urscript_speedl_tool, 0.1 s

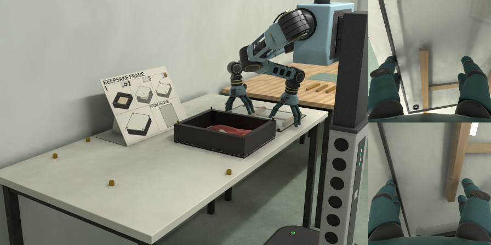R 281 617 2192, 13 99 -9, 82 -16 -56, 112, tips 18 -66 131, 19 66 131, -19 66 131, -19 -66 131. L 481 617 2054, -13 99 9, -81 -16 56, 112, tips 19 66 131, 19 -67 131, -19 -66 131, -19 66 131. Base. Camera 1446, 0 30 96, 100 0 0

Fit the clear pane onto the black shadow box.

speedl(in_tool([0.001, -0.027, -0.005, 0.00, 0.00, 0.00]), a=5) # right
rq_move(32) # right
set_thumb([0.000, 0.000, 0.000]) # right
set_index([0.000, 0.000, 0.000]) # right
set_middle([0.000, 0.000, 0.000]) # right
set_ring([0.000, 0.000, 0.000]) # right
speedl(in_tool([0.004, -0.025, -0.006, 0.00, 0.00, 0.00]), a=5) # left
rq_move(33) # left
set_thumb([0.000, 0.000, 0.000]) # left
set_index([0.000, 0.000, 0.000]) # left
set_middle([0.000, 0.000, 0.000]) # left
set_ring([0.000, 0.000, 0.000]) # left
set_base([0.000, 0.000, 0.00])
